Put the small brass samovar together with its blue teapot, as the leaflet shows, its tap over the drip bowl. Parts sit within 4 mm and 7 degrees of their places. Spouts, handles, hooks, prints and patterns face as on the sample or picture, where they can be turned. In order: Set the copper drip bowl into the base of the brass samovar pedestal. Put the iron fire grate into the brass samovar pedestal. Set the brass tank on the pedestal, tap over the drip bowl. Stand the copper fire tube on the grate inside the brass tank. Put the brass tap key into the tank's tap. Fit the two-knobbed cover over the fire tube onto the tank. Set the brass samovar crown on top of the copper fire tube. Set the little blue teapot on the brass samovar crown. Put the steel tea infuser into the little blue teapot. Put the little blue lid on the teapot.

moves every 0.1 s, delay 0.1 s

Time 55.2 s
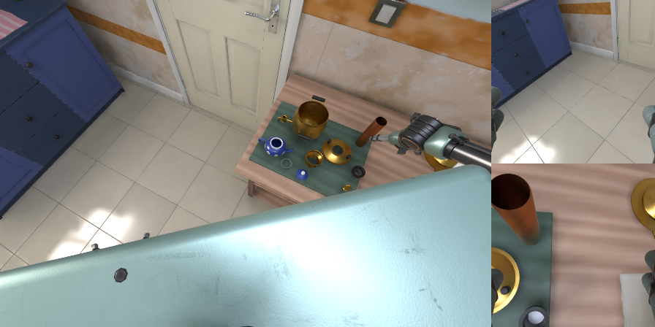C566 R633669345536586535589480459126t500425645i512574647m488574647e632576260 L398691263460541582591530530126t500575645i512426647m488426647e434603169

Rt500485491i500515492m500515492
Rt500478485i500523486m500523486
Rt500478483i500523484m500523484
hold
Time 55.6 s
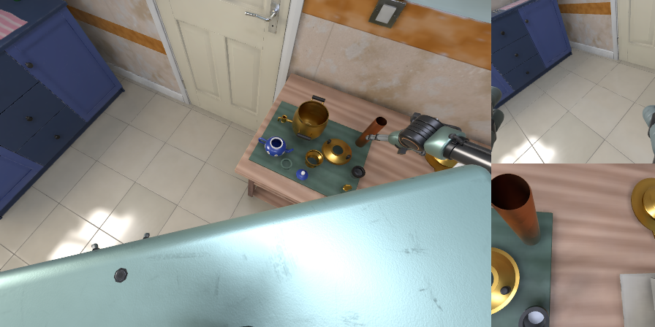C566 R633669345536586535589480459126t500408635i512591638m488591638e632576260 L398691263460541582591530530126t500575645i512426647m488426647e434603169

hold
hold
hold
R490498505500502501500t500505504i500494503m500495503
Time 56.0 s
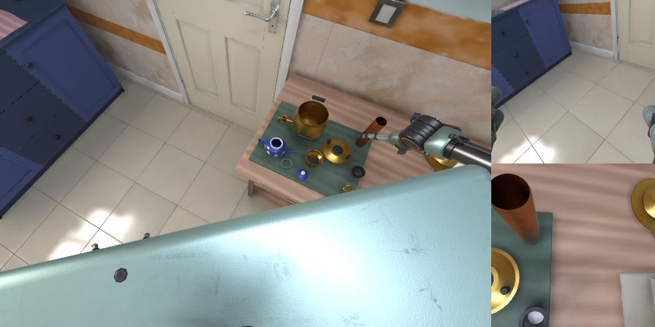C566 R633669345536586535589480459126t500398626i512601630m488602629e632576260 L398691263460541582591530530126t500575645i512426647m488426647e434603169

R479497511501505502500t500512510i500487508m500487508
R469495518501508503500t500512510i500487508m500487508
R461495523501510504500t500511509i500488508m500488508
R457494527501510505500t500511508i500488508m500489507
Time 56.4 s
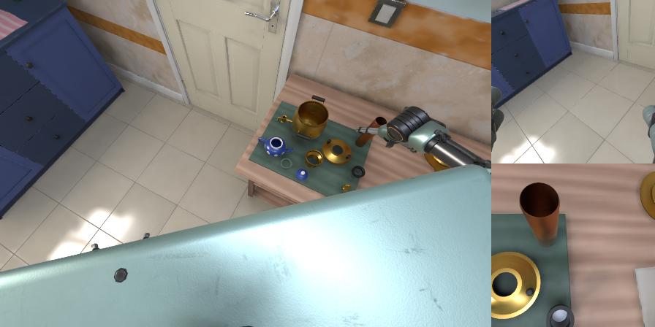C566 R625668350536587534586483453126t500407633i512590636m488592635e626589260 L398691263460541582591530530126t500575645i512426647m488426647e434603169

R456494528501510505500t500511508i500490507m500488508
R457494527501510504500t500502501i500499500m500498501
R455493528501510504500t500502501i500498501m500499501
R455492528501510505500i500499501m500499500
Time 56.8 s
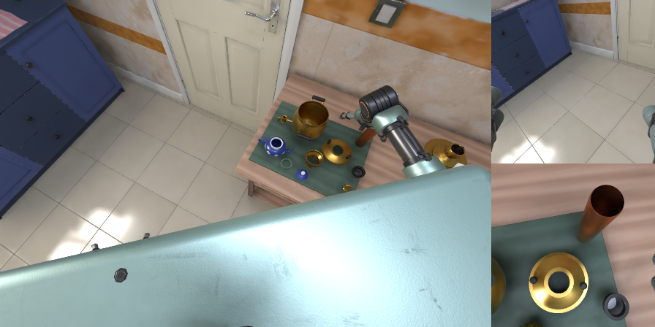C566 R604666363534590529578490438126t500418641i512580643m488581642e606610267 L398691263460542581591530530126t500575645i512426647m488426647e434603169

R456492526501510505500t500505503i500495503m500496502
R456492526501510504500t500501501i500501500m500499501
R458491525500509504500t500503501i500498500m500498501
R458490524500509504500t500501501i500499500m500499501
